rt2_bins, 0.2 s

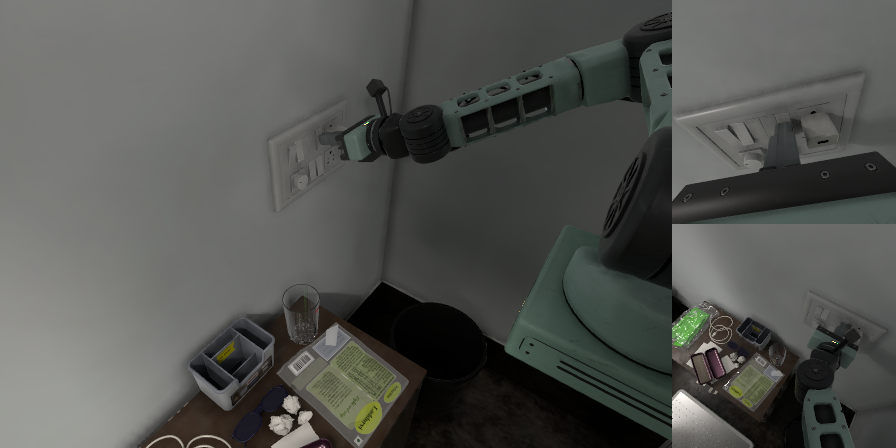R 769 -357 885, 94 0 -34, 0 -100 0, 0. Camera 303 243 1287, 46 -62 -63, -80 -60 1

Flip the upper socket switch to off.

0 109 127 128 128 127 128 255
